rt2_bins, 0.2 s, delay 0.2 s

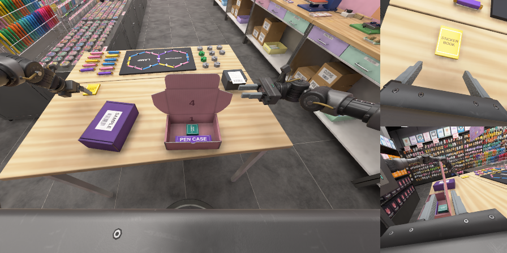R 551 -209 200, -3 100 0, 100 3 0, 36. L 705 609 56, 52 5 -85, 10 -100 0, 100. Base. Head 0 54. Camera 124 1 551, 59 0 -81, 0 -100 0

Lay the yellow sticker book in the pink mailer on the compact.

0 128 128 128 128 128 128 172 128 128 128 128 128 128 24 128 128 128 128 128
